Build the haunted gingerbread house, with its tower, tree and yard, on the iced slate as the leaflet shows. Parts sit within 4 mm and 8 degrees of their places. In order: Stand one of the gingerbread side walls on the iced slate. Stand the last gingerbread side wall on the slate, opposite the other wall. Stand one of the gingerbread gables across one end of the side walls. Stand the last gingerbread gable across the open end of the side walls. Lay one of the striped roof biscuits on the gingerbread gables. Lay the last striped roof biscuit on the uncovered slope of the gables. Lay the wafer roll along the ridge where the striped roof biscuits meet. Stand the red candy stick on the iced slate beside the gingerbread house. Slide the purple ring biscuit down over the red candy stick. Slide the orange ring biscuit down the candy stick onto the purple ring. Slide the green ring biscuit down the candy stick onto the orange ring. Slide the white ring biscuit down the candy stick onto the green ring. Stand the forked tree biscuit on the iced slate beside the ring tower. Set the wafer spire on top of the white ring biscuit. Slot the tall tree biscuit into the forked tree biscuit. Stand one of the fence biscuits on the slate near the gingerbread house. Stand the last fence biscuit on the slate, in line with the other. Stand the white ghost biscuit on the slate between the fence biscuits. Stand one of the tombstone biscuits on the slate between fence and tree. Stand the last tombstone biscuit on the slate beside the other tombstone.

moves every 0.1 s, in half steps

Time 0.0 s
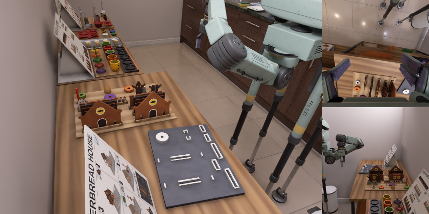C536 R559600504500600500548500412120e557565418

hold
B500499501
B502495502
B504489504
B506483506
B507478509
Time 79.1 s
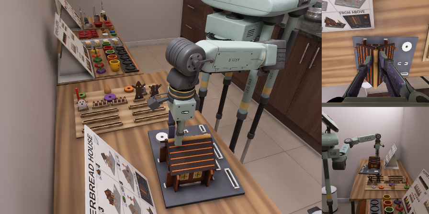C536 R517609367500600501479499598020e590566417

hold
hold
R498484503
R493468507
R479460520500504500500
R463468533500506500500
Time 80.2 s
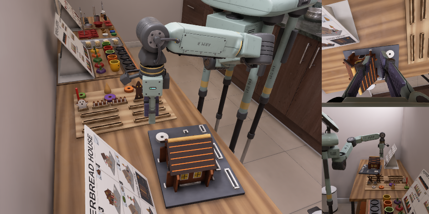C536 R499603384500600500491500600025e579562418

R420512574500514500500e446522487
R421512569502514501500
R420512571502516501500
R422510570500516500500
R422512570500514500500
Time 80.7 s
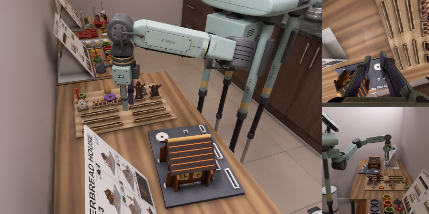C536 R477606403500600500506500600025e562565417

R422512570501514503500
R418512572501516503500
R421510572500516500500
R421510572500516500500
R422512570499514502500
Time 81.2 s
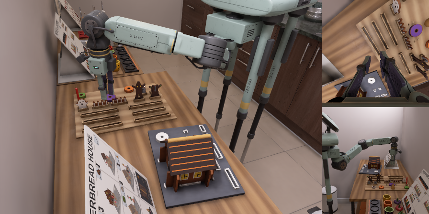C536 R453609425501600500522499598025e541566422

R420512571499514502500
R421510569500514500500
R418510572501516503500
R422512570501516503500
R422512570499516502500
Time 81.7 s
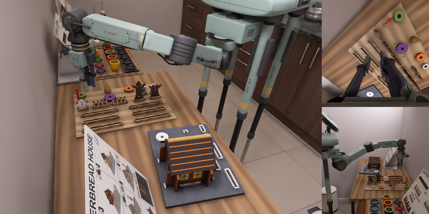C536 R432612444500600501535499594025e519569433

R421512572499516502500
R423512569499514502500
R438516554499512502500
R457522538499508502500
R478528518501504503500
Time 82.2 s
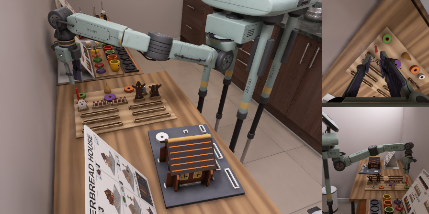C536 R414616461501600500546500589025e501574451

R491532506
R498520499
R500508500500500500500
hold
hold
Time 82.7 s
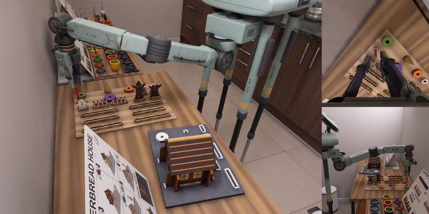C536 R413621461500600500547500588025e501576450

R499512497
R501524498
R501538498
R500544500
R500536500
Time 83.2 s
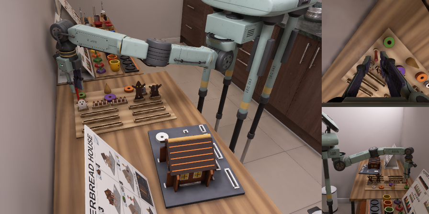C536 R413628461500600500547500588025e501579448

R502522501
R500510500
hold
R500500500
R500498500500500500483
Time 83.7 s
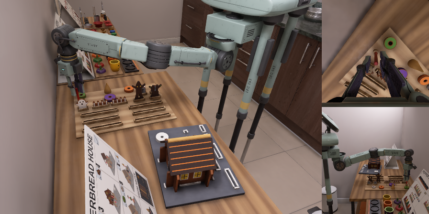C536 R413631461500600500547500588025e502581447

hold
R500500500
hold
hold
hold
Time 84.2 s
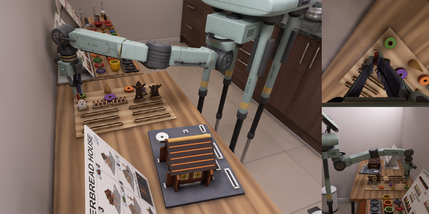C536 R413631461500600500547500588008e502581447

hold
hold
R500484500
R501462498
R507432497
R516414491
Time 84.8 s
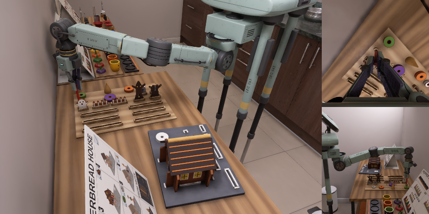C536 R414623461500600500547500588008e502577448

R536420479
R560444466
R578474454
R589494445
R595508444
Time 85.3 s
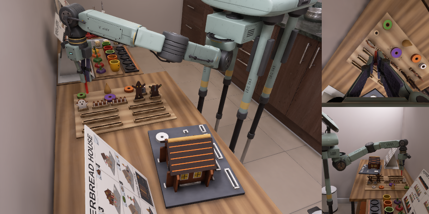C536 R430611451499600500547500588008e517569435

R595510444
R594510446
R591510446
R592512444
R594512446
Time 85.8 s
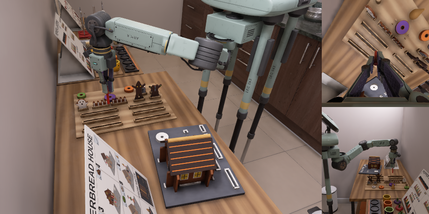C536 R455613436499600500547501588008e543568420

R594510445
R594510446
R592512444
R592512444
R595512444
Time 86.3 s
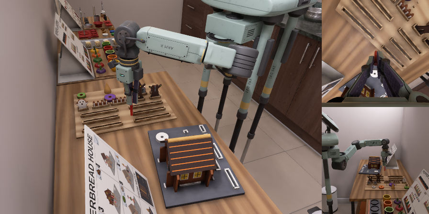C536 R481616421499600500547500588008e570571413

R592510447
R592510447
R588512447
R572516455
R556522468
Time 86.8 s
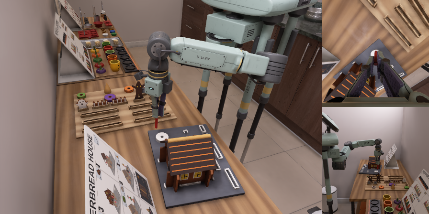C536 R502619408499600500547500588008e593575414

R529528483
R509532494
R501522498
hold
hold
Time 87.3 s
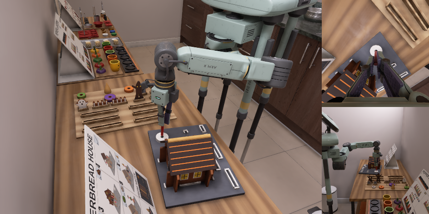C536 R508625405500600500547500588008e597579414

hold
R499508502498500499500
R501516503496500499500
R501520503
R500518500
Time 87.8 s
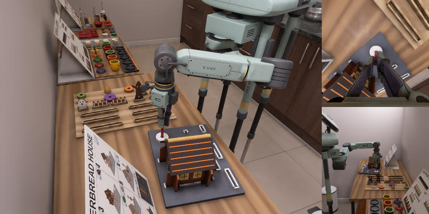C536 R508628405500600498547502588008e597579414

R500514500
R500510500
R500506500
R500502500500500500511
hold
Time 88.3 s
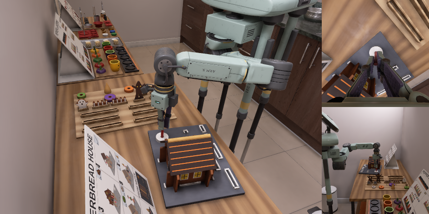C536 R508630405500600498547501588009e597580414

hold
hold
hold
hold
hold
R500486500
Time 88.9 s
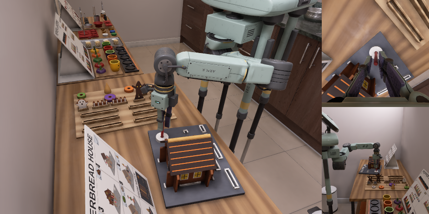C536 R508630405500600498547501588019e597580414

R499468502
R497452505
R490446510
R473464528
R457488548500498500500
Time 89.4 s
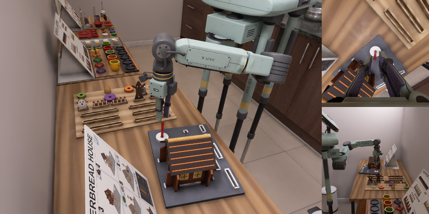C536 R505619408500600498547502588019e594575415

R442506562
R435514569501498498540
R433518573503498499540
R433518573502496501540
R432516577501496503540
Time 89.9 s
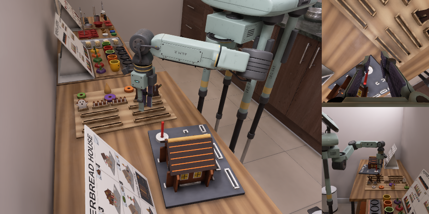C536 R488623427501600499544500590032e576572413

R432516577502498501534
R432516574502498501500
R432516574
R433516573500498500500e417512511
R432516574502496501500e409528512
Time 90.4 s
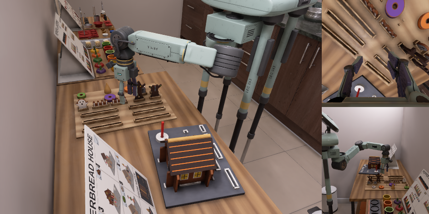C536 R470627448501600499542500591066e553572415

R433518573e413526517
R433518575501498503500
R434516574499498502500
R434516571502498501500
R445522559502498501500
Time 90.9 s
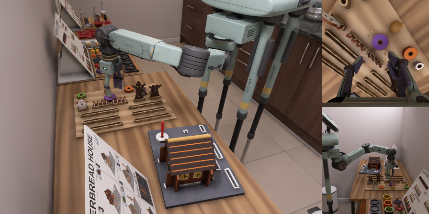C536 R453631466501600500540500592066e529575424

R466526539
R481530521
R493532507
R500520500
hold
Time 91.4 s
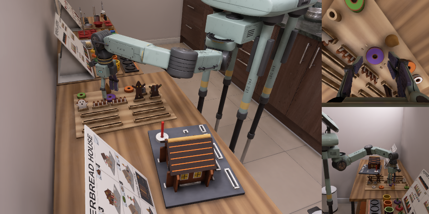C536 R446639473501600500539499592066e523578426

R500500500
hold
R500504500
R501514498
R499526497500498500500
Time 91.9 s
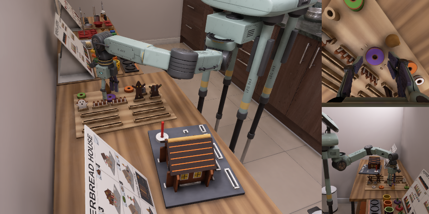C536 R446641473500600500539499592066e523579426

R498530499
R500524500
R500512500
hold
hold
R500500500500500500487
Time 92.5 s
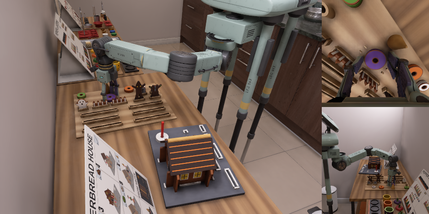C536 R446645473500600500539499592066e523581426

hold
hold
hold
hold
hold
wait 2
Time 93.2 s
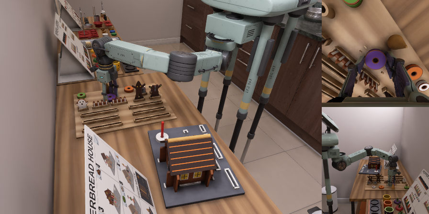C536 R446645473500600500539499592055e523581426

R500484500
R501462498
R511434488
R523416474
R541424455
